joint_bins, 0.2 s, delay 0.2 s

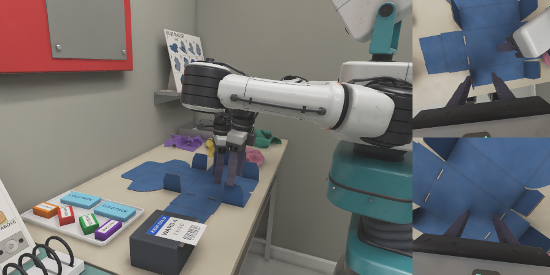R joints 88 16 -103 76 -90 74 -155, 528 -56 15, 5 4 -100, 58 -82 0, 70. L joints 97 26 -101 112 -94 76 -85, 408 50 81, 12 -6 -99, 14 -99 8, 61. Torso joints 380. Base. Camera 74 784 429, 50 -83 -27, -85 -52 3

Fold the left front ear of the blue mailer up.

128 128 128 128 128 128 128 139 128 128 128 128 128 128 128 121 128 128 128 128
